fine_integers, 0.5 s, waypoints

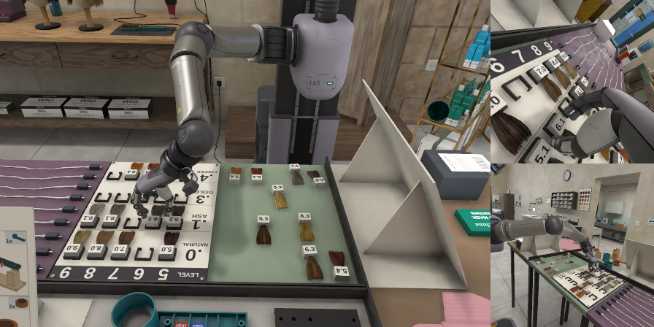R 558 -415 912, 2 0 -100, 0 -100 0, 33, tips 13 16 105, 20 62 106, 6 63 105, -8 34 55. Base. Camera 1108 -225 1433, -82 0 -58, -1 100 1
55839,-41538,91183,31411,6,284,3348,1273,1635,10455,2014,6228,10562,572,6258,10519,-832,3394,5508,0,0,0

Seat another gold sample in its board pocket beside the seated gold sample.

60041,-21375,93563,31419,746,158,3391,1288,1633,10457,2015,6263,10562,568,6266,10520,-830,3393,5518,8,-9,0
